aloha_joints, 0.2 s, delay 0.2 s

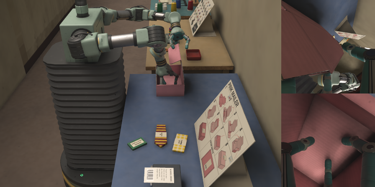R joints 99 0 -129 99 -122 62 89, 478 28 21, 26 1 -96, -96 -3 -26, 67, tips 0 -42 144, 36 21 144, -36 21 144. L joints 70 52 -70 90 -72 67 -13, 544 154 202, 10 -85 -52, 94 -9 34, 74, tips 0 44 146, 40 -19 146, -40 -25 146. Torso joints 345. Base. Camera 434 -1546 980, -7 84 -54, 100 6 -4
[1.220, 0.915, -1.222, 1.570, -1.255, 1.178, -0.232, 0.52, 0.000, 0.044, 0.146, 0.040, -0.019, 0.146, -0.040, -0.025, 0.146, 1.726, -0.006, -2.253, 1.733, -2.132, 1.076, 1.555, 0.47, 0.000, -0.042, 0.144, 0.036, 0.021, 0.144, -0.036, 0.021, 0.144, 0.345, 0.000, 0.000, 0.000]

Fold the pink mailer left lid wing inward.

[1.265, 1.000, -1.208, 1.428, -1.222, 1.396, -0.453, 0.47, 0.000, 0.044, 0.146, 0.039, -0.021, 0.146, -0.024, -0.028, 0.144, 1.710, -0.012, -2.265, 1.730, -2.158, 1.072, 1.577, 0.58, 0.000, -0.042, 0.144, 0.043, 0.027, 0.146, -0.046, 0.028, 0.146, 0.344, 0.000, 0.000, 0.000]
